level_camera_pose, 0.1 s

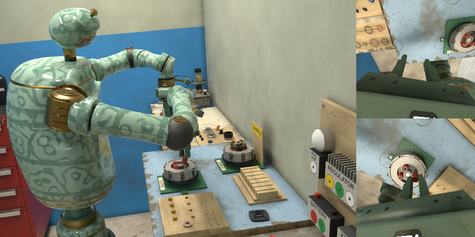R -17 556 1293, 0 100 0, 79 -1 -61, 16. L -72 475 1527, 0 100 0, -21 0 -98, 45. Base. Camera 1519, -2 31 95, 100 7 0
R496639573500600500579499439016 L482619632500600500479500402045 B500500500

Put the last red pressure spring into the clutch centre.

R495640573500600501580500440011
